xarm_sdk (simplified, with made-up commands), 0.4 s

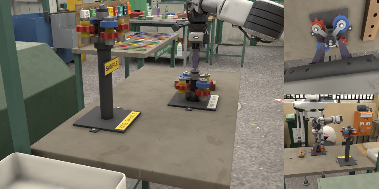R 613 -108 1004, -1 0 -100, -22 -98 0, 39. Base. Camera 794 1013 1265, 2 -94 -33, -100 -2 0
arm.set_servo_cartesian([613.4, -108.0, 1003.7, 179.8, 0.3, -12.6])
arm.set_gripper_position(299)
base.move(0.0, 0.0, 0.0)

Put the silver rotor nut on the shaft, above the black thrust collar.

arm.set_servo_cartesian([616.1, -155.2, 1016.6, 179.8, 0.2, 4.4])
base.move(-0.2, 0.1, 0.0)
